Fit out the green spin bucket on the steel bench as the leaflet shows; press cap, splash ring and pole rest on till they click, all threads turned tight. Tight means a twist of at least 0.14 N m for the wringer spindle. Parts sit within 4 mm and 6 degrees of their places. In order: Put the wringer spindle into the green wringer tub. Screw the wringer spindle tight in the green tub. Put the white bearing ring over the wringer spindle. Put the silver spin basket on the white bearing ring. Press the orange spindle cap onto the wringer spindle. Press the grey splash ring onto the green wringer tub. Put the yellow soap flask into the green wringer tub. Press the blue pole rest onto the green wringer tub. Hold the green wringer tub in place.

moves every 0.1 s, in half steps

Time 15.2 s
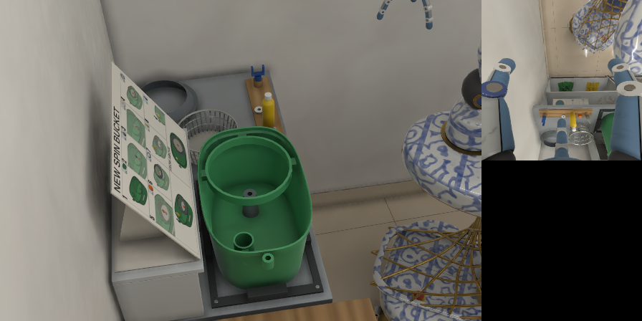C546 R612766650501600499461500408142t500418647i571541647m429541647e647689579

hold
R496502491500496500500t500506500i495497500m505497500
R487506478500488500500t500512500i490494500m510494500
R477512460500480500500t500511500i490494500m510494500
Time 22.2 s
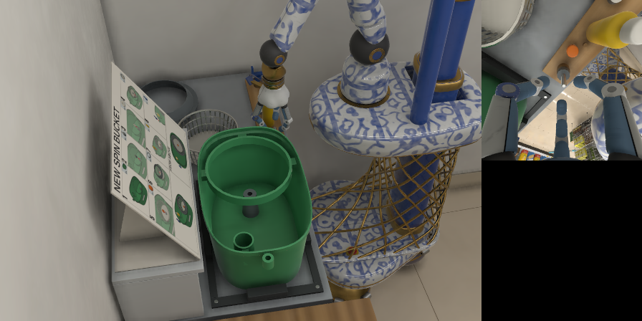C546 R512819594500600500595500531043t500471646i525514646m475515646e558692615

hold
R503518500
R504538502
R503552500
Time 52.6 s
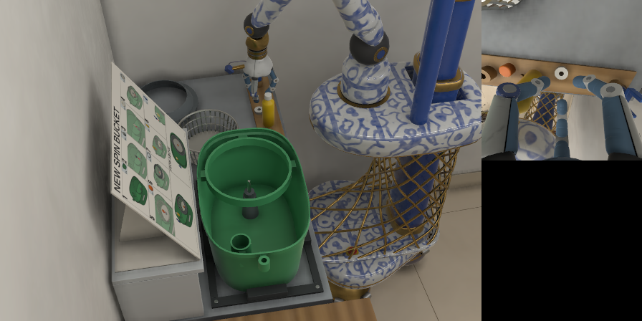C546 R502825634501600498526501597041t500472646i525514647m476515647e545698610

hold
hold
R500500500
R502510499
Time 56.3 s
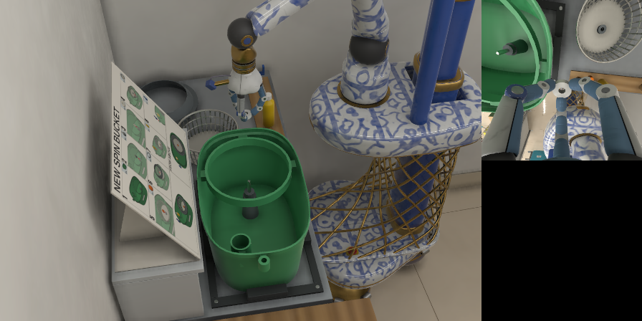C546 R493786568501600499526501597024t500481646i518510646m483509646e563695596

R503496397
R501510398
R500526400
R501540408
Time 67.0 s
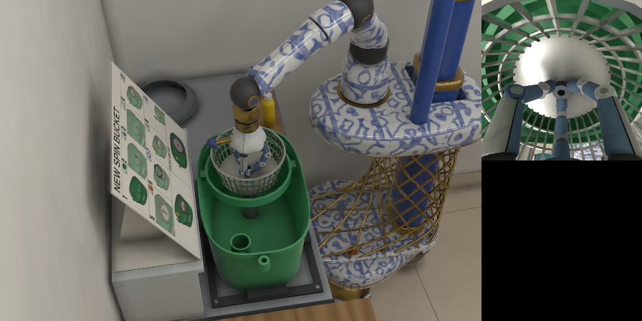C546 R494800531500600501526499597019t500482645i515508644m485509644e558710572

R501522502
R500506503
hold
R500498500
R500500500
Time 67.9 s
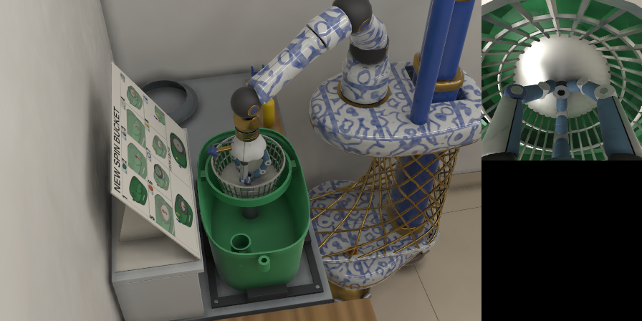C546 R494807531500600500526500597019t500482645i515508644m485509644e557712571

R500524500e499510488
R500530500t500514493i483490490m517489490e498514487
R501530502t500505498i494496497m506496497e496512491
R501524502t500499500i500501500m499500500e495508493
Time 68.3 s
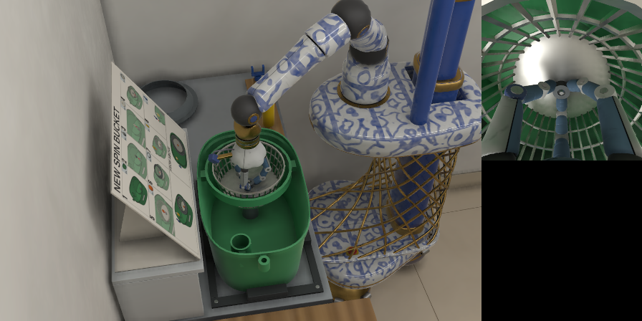C546 R494813531500600500526500597019t500482645i516508645m485509644e556714568

R501514502t500499500i501501500m499501500e498504497
Rt500499500i501501500m499501500e499500498
Rt500498500i501501500m498501500
Rt500496500i503502500m497502500
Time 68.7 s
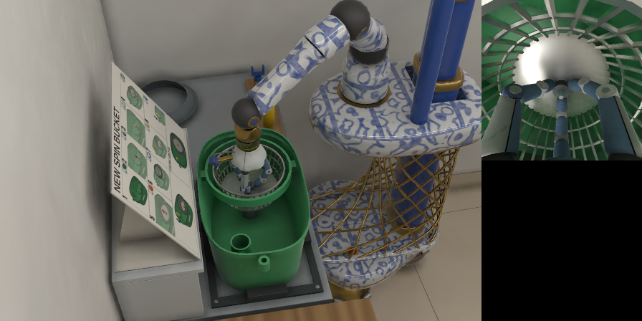C546 R494815531500600500526500597024t500479645i518510645m483510645e556714568

hold
Rm498501500
R500498500m498501500
R500484500t500498501i502502501m497501501
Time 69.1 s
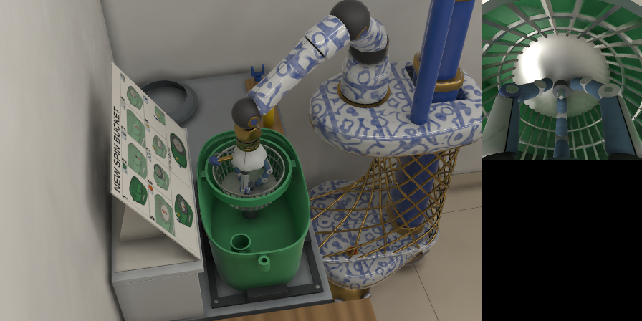C546 R494815531500600500526500597031t500476645i520511645m481511645e556714568

R500464500t500497501i503502501m496502501
R502440506t500497501i503502501
R503420515500502500500m497502501
R507416534500504500500
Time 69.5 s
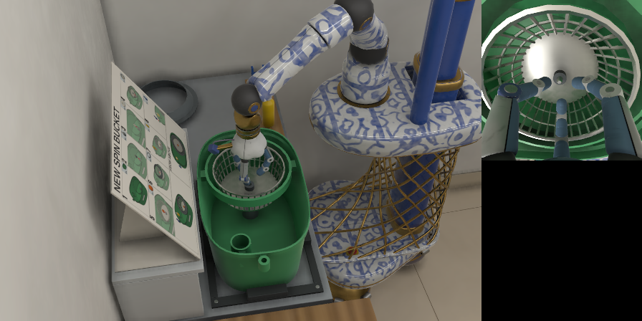C546 R494803533500600500526500596037t500473646i523513646m477513646e558709572

R513420557502506499500t500499500
R517434576502506499500i501501500
R518448588502506499500
R518464598503506498500
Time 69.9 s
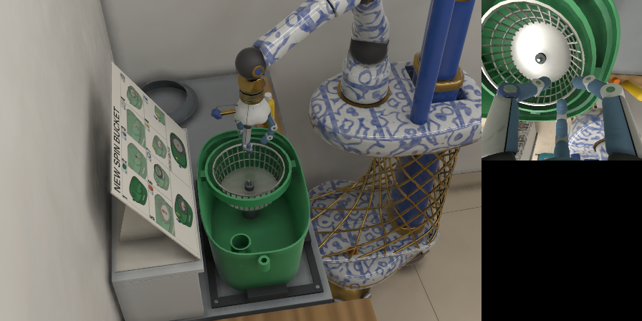C546 R497788548499600500531500595039t500472646i524514646m476514646e564699586

R517478600503506498500
R517494603503506500500
R518508605503506500500
R517526600503506498500
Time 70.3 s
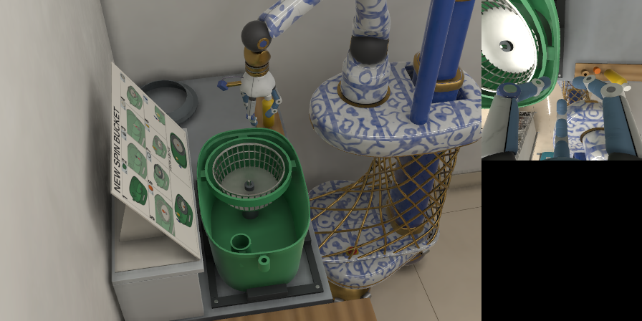C546 R501786570499600501535500594040t500472646i524514646m476514646e569692603

R516542592503506498500
R516558584503506500500
R514568578503506500500
R512574572503504500500
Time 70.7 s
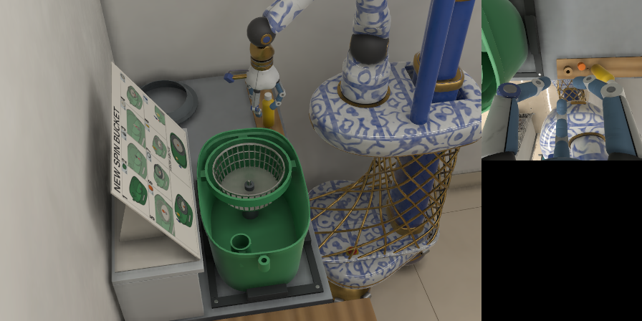C546 R504798589500600502539498592040t500472646i524514646m476514646e569691609

R510578566503506500500
R510580559503506500500
R508582553503506500500
R505570538e458522458
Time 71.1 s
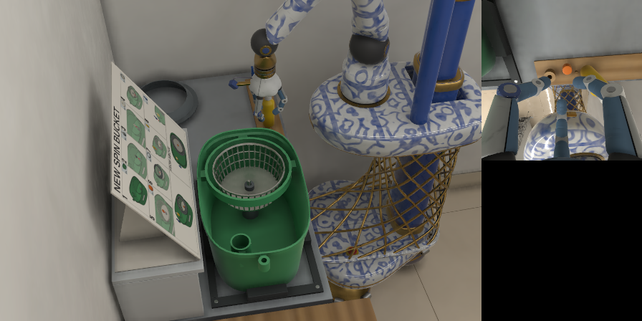C546 R507816602501600503543497590040t500472646i524514646m476514646e562694602

R502552520500502500500
R501530509501502502500
hold
R502500499
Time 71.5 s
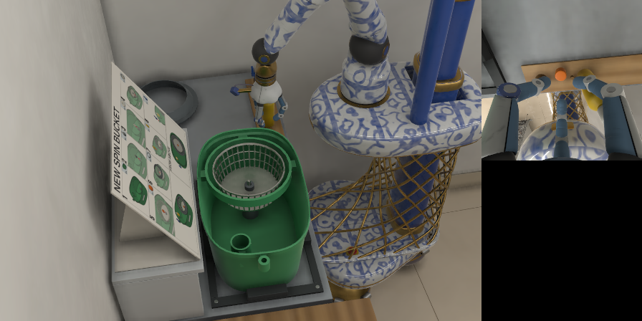C546 R507824605500600504544497590040t500472646i524514646m476514646e556697598

hold
R500500500
R500512500497500500500
R502530499
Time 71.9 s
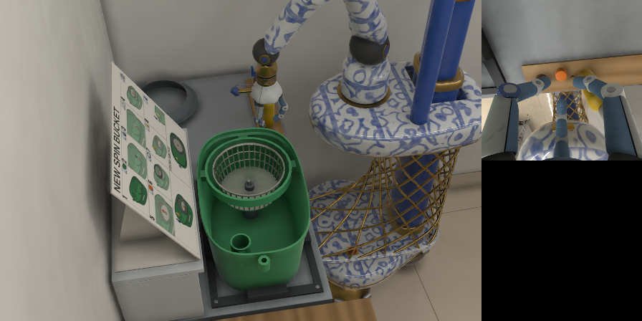C546 R507825605500600503544497590040t500472646i524514646m476514646e556697598

R502546499
R503556500498500501500
R503552500
R500538500
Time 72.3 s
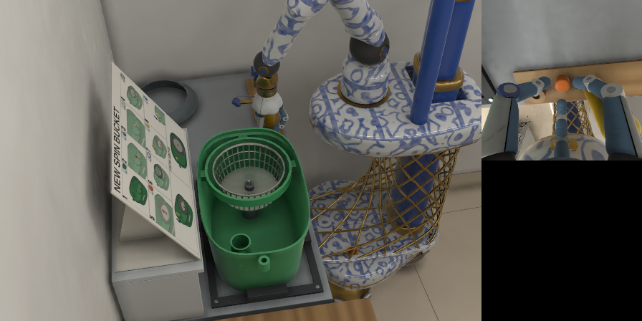C546 R508836605500600502544498590040t500472646i524514646m476514646e546702595

R500524500t500506500i495497500m505497500
R500512500t500508500i493496500m507496500
Rt500511496i487492494m514492494
R500500500t500501500i499499500m501499500
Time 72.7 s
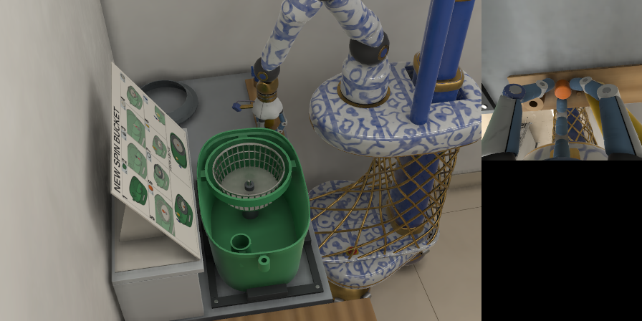C546 R508839605500600502544498590025t500480646i517510645m482510645e543704595

Rt500500501i501500501m499500501
Rt500512495i486492493m514492493
Rt500526485i469482477m531482477
R500488500t500534476i461478463m540477463
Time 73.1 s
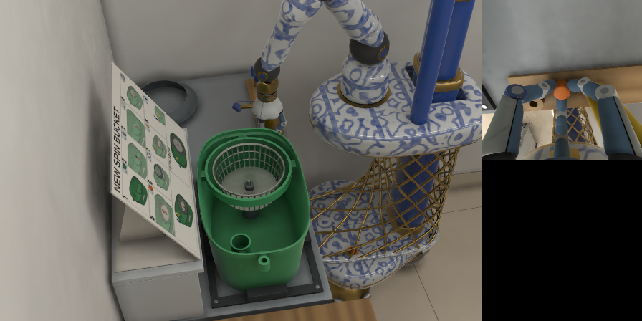C546 R508839605500600502544498590020t500482645i516509644m484509645e543704595

R500470500t500532478i462478466m538478465
R499450491i464479468
R494434477
R492422464499500498500
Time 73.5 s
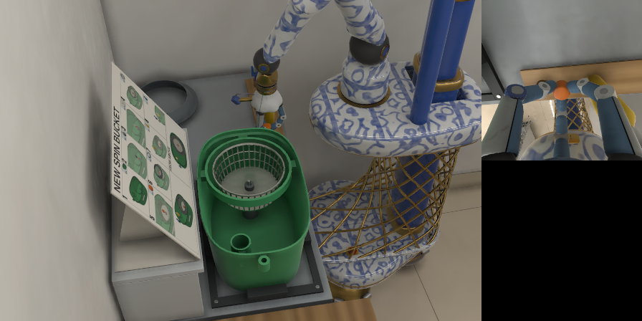C546 R507829602500600502544499590018t500483644i514509643m485509644e552699595

R489410456
R487406450
R486406446
R485408444
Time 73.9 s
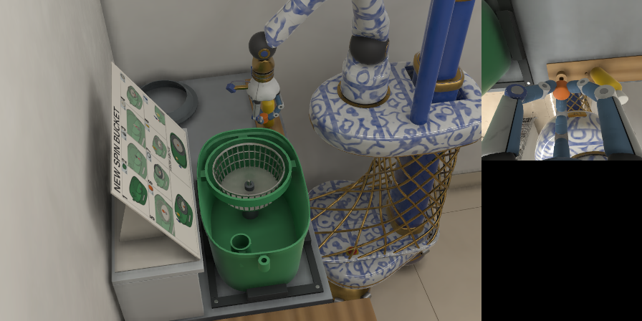C546 R504809592500600501544499590019t500483644i514509643m484508644e565693602

R484412440
R484418433
R484424426
R483436414
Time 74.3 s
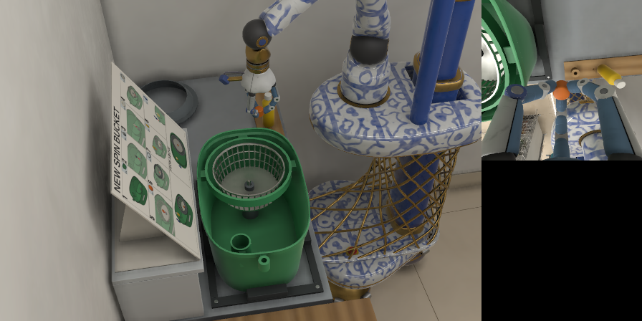C546 R501791578500600502544499590019t500483644i514509643m484508644e569692604

R482450405
R483470397
R484490394i465478469
R484508394
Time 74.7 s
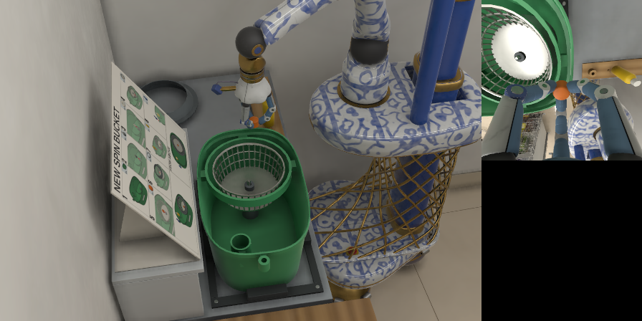C546 R497784556500600502545498590019t500483644i514509643m484508644e566697591

R485520396
R486536404
R487554416
R492556440
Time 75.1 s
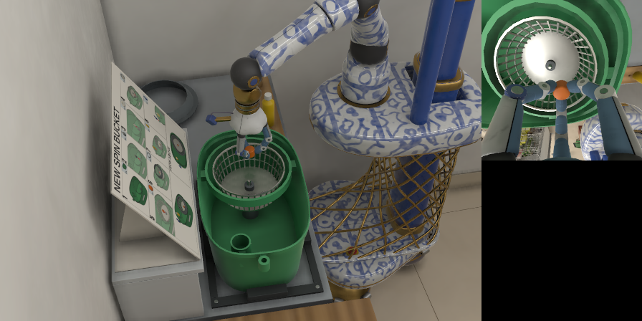C546 R494791536501600503544498590019t500483644i514509644m484508644e561707575

R494550467e491528467
R496532488
hold
hold
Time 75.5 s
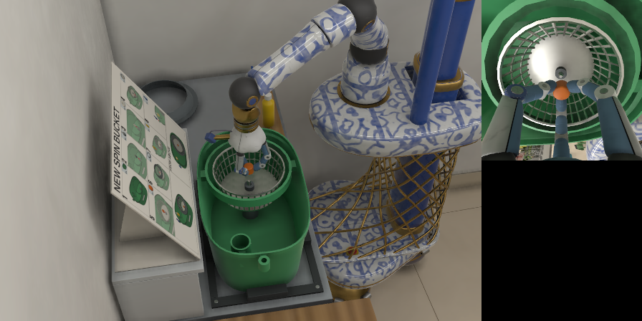C546 R493799531500600502544498590019t500483644i514509644m484508644e559711570

hold
R500518500
R499536498i465477469
R497540500
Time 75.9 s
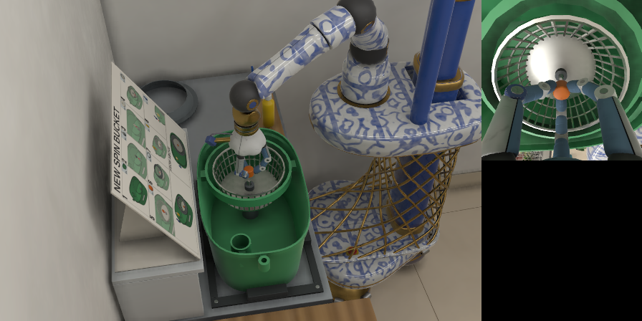C546 R493802531500600502544498590019t500483644i514509644m485508644e559712569

R498536501
R501528502
R500520500
R500518500
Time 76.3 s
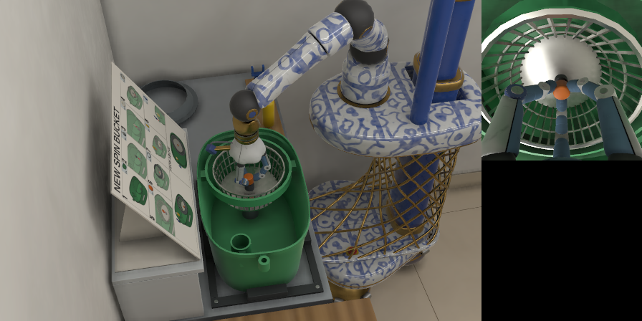C546 R493809531500600502544498590019t500483644i515508644m485509644e558714568

R500518500
R501516502
R501518502
R500524500
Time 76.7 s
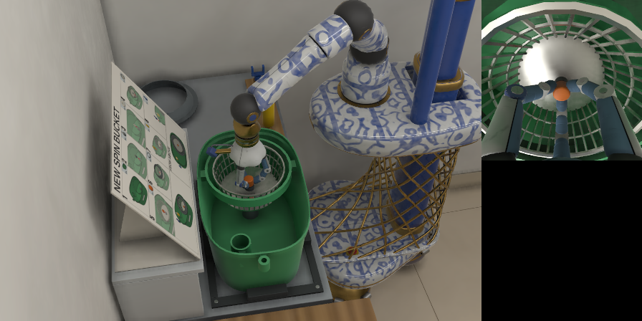C546 R493811531500600501544499590017t500483644i515507644m486509644e557715567

R500526500
Ri463481467m536478468
R500522503
hold
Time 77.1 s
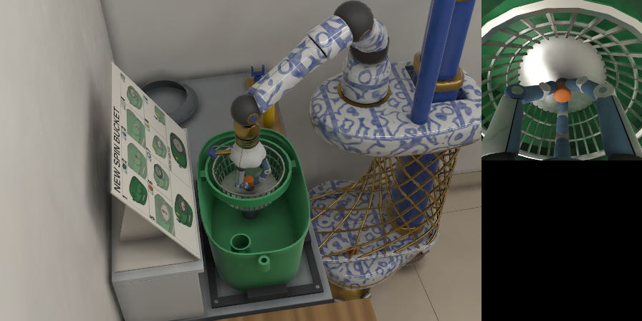C546 R493812531500600501545500590017t500484643i516506643m486510643e557715567

hold
R500514503
R500508503
R500502503
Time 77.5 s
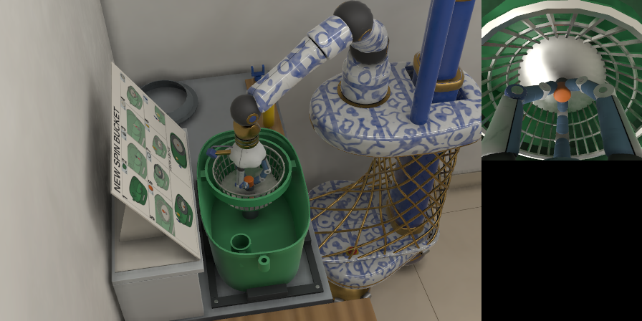C546 R493812531500600501545499590017t500484643i516506643m486510643e557715567

R500498503
R500496503
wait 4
R500498503t500516491i478489486m521487486
Rt500499500i499500500m501500500
R500500503i501500500m499500500
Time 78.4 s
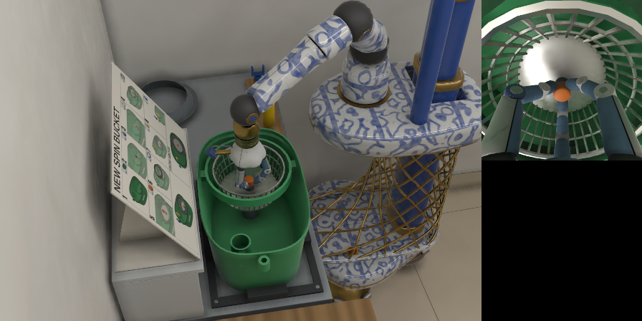C546 R493812531500600501544499590019t500483644i517506644m486510644e557715567

Rt500499500i501500500m499501500
Rt500499500i501501500m499501500
Rt500499500i501501500m499501500
Rt500494501i505505501m494503501
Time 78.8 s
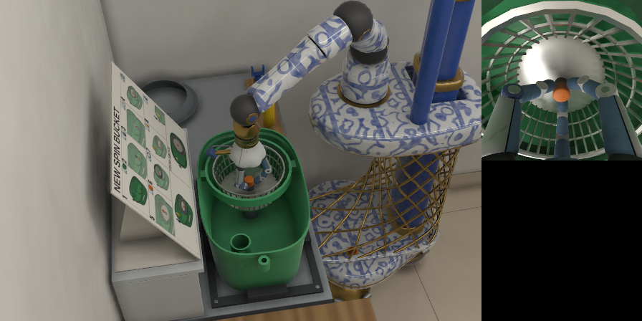C546 R493812531500600502544499590024t500480644i519507645m483511645e557715567

Rt500491502i505506501m493503501
Ri505506501m494502501
R500498500i503504501m496501501
R500484500t500499501
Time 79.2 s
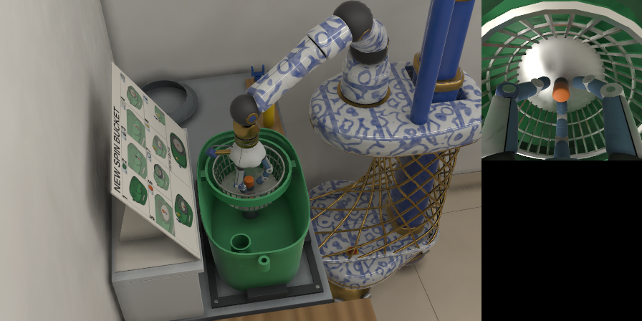C546 R493811531500600502545498590040t500472646i524513646m477514646e557715567

R501462502
R499442506500490500500
R494430512500478500500
R485432528500470500500
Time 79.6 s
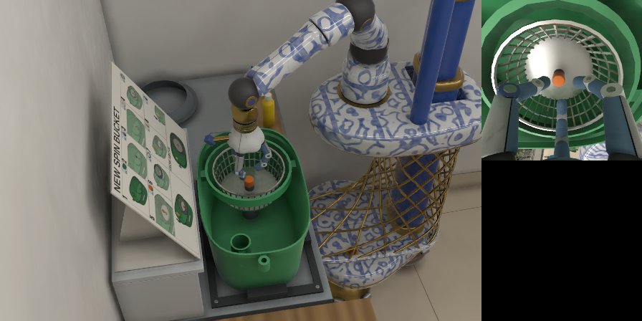C546 R492798533500600501534499594040t500472647i524514646m476514646e558711571

R477440543500466500500
R469450554502464499500
R464460560502462499500
R461472567500462500500
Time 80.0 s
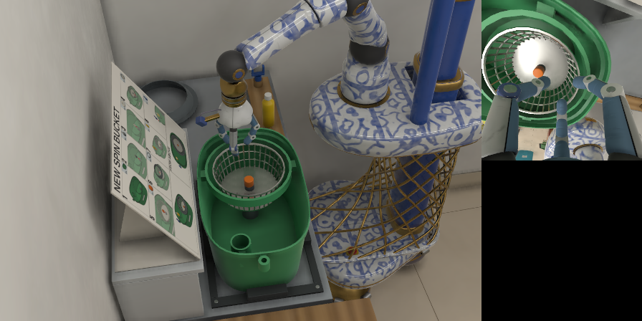C546 R485788545500600501507499600040t500472647i524514646m476514646e556705580

R461480569500464500500
R459486571502464499500
R458494569502462499500
R458500569500462500500
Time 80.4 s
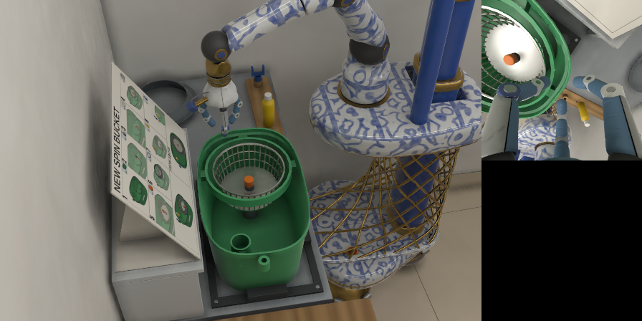C546 R476786560500600501479499598040t500472647i524514646m476514646e551703586

R459504571500464500500t500499500i501501500m498501500
R458508572500464500500t500493500i506504500m493504500
R458514569500462500500t500488500i511506500m489506500
R459518566501462502500t500484500i515508500m486508500
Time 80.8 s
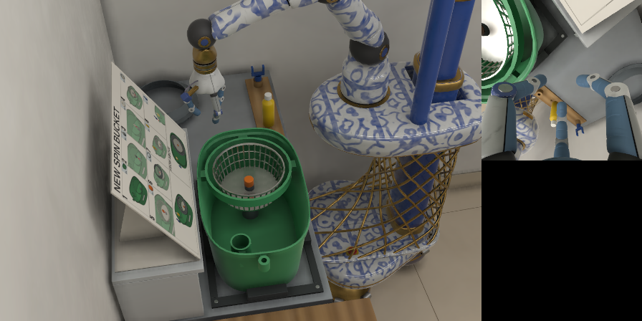C546 R467788576500600500452500588057t500463647i531518646m469518646e544704592

R459520566501462502500t500482500i516509500m484509500
R459522566500462500500t500482500i516510500m484509500
R459524566500464500500t500482500i517510500m483510500e464518515
R459526566501464502500t500482500i517510500m483509500
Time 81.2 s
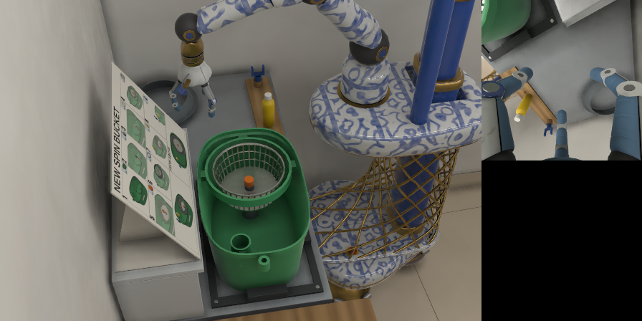C546 R458794590500600500430500571102t500441647i551529647m449529647e536707596

R459524566501462502500m488507500
R459524566500462500500
R459526566500464500500
R460526565501464502500
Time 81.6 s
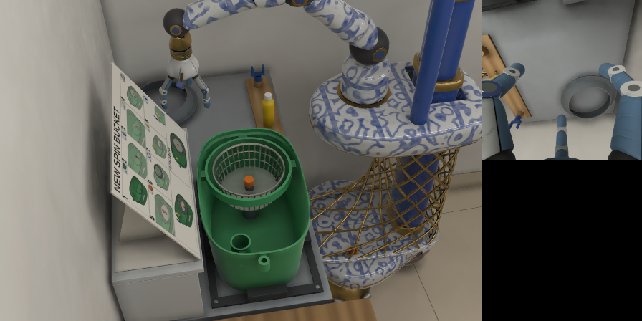C546 R449799604501600500413500548122t500431647i560535647m440534647e527712602

R460526565501462502500
R459526566500462500500
R459528566500464500500
R460528565500464503500
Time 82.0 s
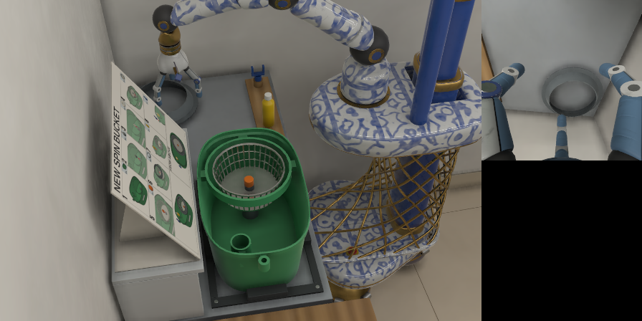C546 R440805619501600500402501522122t500431647i560535647m440535647e518719610

R462528564500462503500
R462530564500462500500
R460532565500464500500
R461534562501464502500
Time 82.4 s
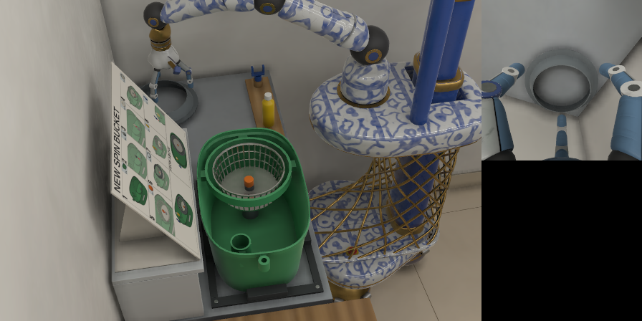C546 R431812633501600500400501493122t500431647i560535647m440535647e510728619

R462536561501462502500
R464538557501464502500
R468542552501466502500
R476540539500472503500
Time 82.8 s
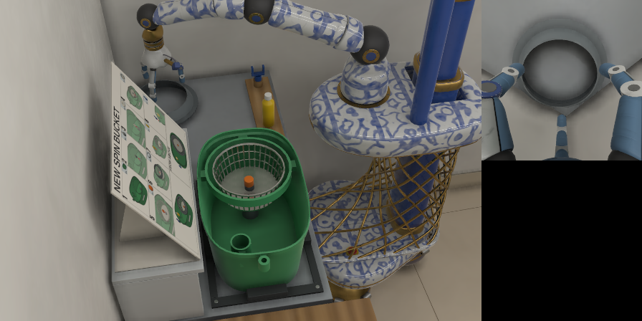C546 R424821645500600500406500467122t500431647i560535647m440535647e503742628

R485534523498480501500
R494522512500488500500
R498508504
hold
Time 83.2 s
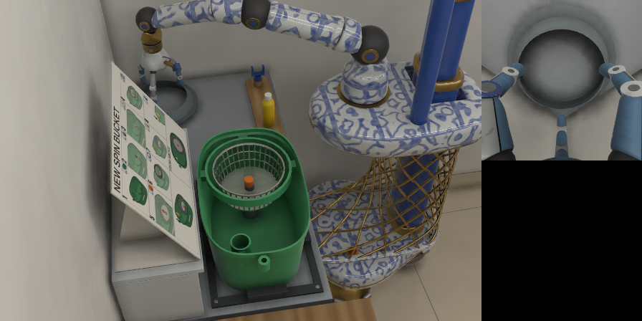C546 R422825647500600500408500460122t500431647i560535647m440535647e501748631

hold
R500514500
R500532500
R500544500
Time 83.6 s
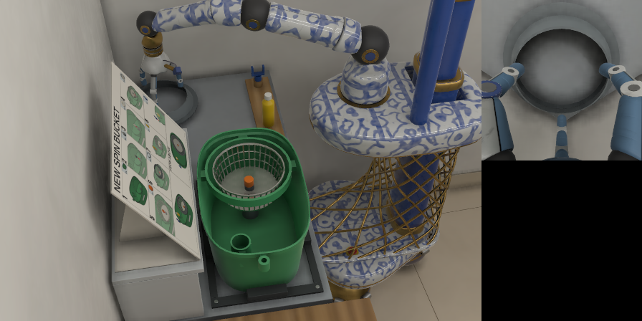C546 R422829647500600500408500460122t500431647i560535647m440535647e500749631

R498548501
R501542502
R500530500t500498500i502501500m498501500
R500518500t500492500i507504500m493504500
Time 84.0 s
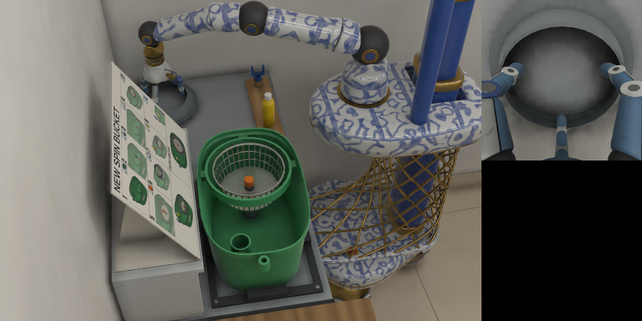C546 R422838647500600500408500460124t500430647i561535647m439535647e499753632

R500510500t500487500i511506500m489506500
hold
Rm495503500
Rt500498499i504502499m496502499
Rt500498499
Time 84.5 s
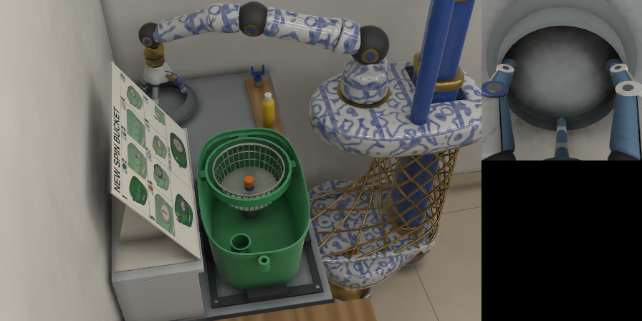C546 R422838647500600500408500460142t500421648i569539648m431539648e499754632

R500496500t500497498i504503498m496503498
R500484500t500496498i504503498
R505466497t500495498i505503498m495503498
R519450479i505503497m495504497
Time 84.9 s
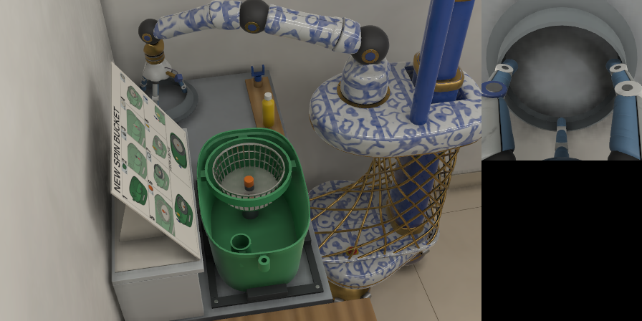C546 R423834646500600500408500460142t500421648i569539648m431539648e500751631

R535442460t500493497i505504497
R549434445m495504497
R556430438500500500500t500493497i506505497m494505497e549402451
R560430436t500492497i507505496m493505496
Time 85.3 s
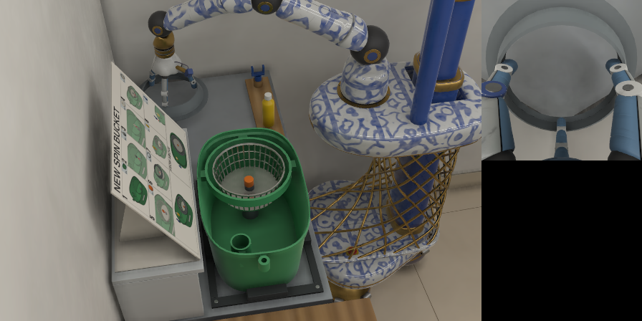C546 R434819634499600500408499460142t500421647i569539648m431539648e508730623

R559432434i507506496m493506496
R560434433t500491497
R562434432t500491496i508507495m492507495
R561434430
